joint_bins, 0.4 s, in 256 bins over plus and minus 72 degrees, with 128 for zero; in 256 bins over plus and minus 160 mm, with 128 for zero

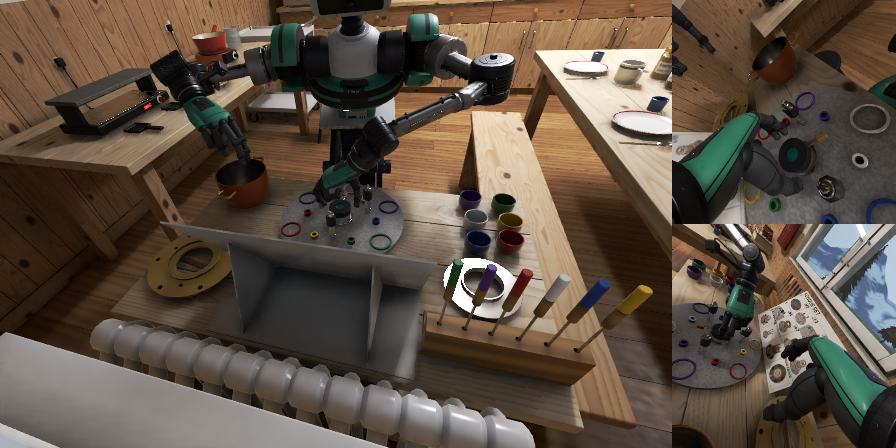R joints 79 75 -44 107 107 -65 -23, 553 -258 929, 13 16 -98, 62 75 21, 81, tips 15 -2 124, 23 92 125, 6 96 125, -10 40 67, -21 39 60. L joints 108 29 -96 86 119 -59 -53, 536 -22 777, 0 1 -100, 18 98 0, 70, tips 15 -4 125, 24 -89 125, 6 -89 125, -10 -41 65, -22 -40 58. Torso joints 115. Base. Camera 1156 61 1261, -73 -12 -67, -9 99 -7

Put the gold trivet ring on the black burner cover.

137 115 115 122 88 111 174 119 128 142 128 129 115 128 128 115 128 128 128 128 128 128 128 133 136 133 114 137 109 111 187 128 128 128 128 128 128 128 128 128 128 128 129 128 129 130 129 128 128 128
